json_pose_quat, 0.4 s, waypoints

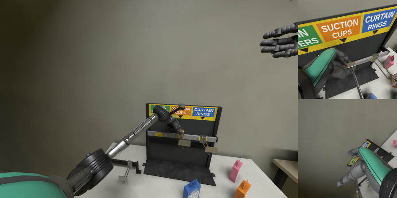R 409 -60 784, 14 99 0, 94 -14 -31, 96, tips 15 -12 123, 21 106 124, 4 106 125, -13 107 122, -28 104 102. L 628 152 336, 17 -48 -86, -93 -35 1, 12, tips 15 -33 124, 24 -59 126, 7 -60 125, -10 -43 56, -22 -42 51. Base. Head 30 16. Camera 86 47 695, 83 48 -28, 50 -86 -1
{"right": {"position": [0.409, -0.060, 0.784], "rotation": [0.538, -0.601, -0.375, -0.456], "gripper": 0.096, "thumb": [0.015, -0.012, 0.123], "index": [0.021, 0.106, 0.124], "middle": [0.004, 0.106, 0.125], "ring": [-0.013, 0.107, 0.122], "little": [-0.028, 0.104, 0.102]}, "left": {"position": [0.628, 0.152, 0.336], "rotation": [0.152, 0.795, -0.547, 0.214], "gripper": 0.012, "thumb": [0.015, -0.033, 0.124], "index": [0.024, -0.059, 0.126], "middle": [0.007, -0.060, 0.125], "ring": [-0.010, -0.043, 0.056], "little": [-0.022, -0.042, 0.051]}, "base": [0.000, 0.000, 0.000], "head": [0.528, 0.280]}

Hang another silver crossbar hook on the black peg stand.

{"right": {"position": [0.408, -0.060, 0.785], "rotation": [0.538, -0.601, -0.376, -0.456]}, "left": {"position": [0.636, 0.153, 0.338], "rotation": [0.151, 0.795, -0.547, 0.215], "gripper": 0.000, "thumb": [0.018, -0.051, 0.118], "index": [0.022, -0.051, 0.123], "middle": [0.006, -0.052, 0.122], "ring": [-0.010, -0.043, 0.055]}}
